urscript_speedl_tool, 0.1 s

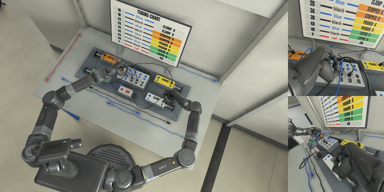R 128 1176 430, -84 53 -5, -9 -5 100, 1, tips 16 35 106, 19 57 107, 6 45 62, -11 44 55, -22 42 51. L -105 1153 620, 73 68 -4, -9 4 -100, 1, tips 17 -35 106, 20 -57 108, 6 -46 63, -10 -43 56, -22 -42 51. Base. Camera 2094, 0 93 36, 100 0 0

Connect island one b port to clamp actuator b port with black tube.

speedl(in_tool([-0.021, -0.001, 0.017, 0.00, 0.00, 0.00]), a=5) # right
rq_move(255) # right
set_thumb([0.000, 0.000, 0.000]) # right
set_index([0.000, 0.000, 0.000]) # right
set_middle([0.000, 0.000, 0.000]) # right
set_ring([0.000, 0.000, 0.000]) # right
set_little([0.000, 0.000, 0.000]) # right
speedl(in_tool([-0.049, 0.003, 0.057, 0.01, 0.24, 0.01]), a=5) # left
rq_move(253) # left
set_thumb([0.000, 0.000, 0.000]) # left
set_index([0.004, 0.009, 0.006]) # left
set_middle([0.000, 0.000, 0.000]) # left
set_ring([0.000, 0.000, 0.000]) # left
set_little([0.000, 0.000, 0.000]) # left
set_base([0.000, 0.000, 0.00])
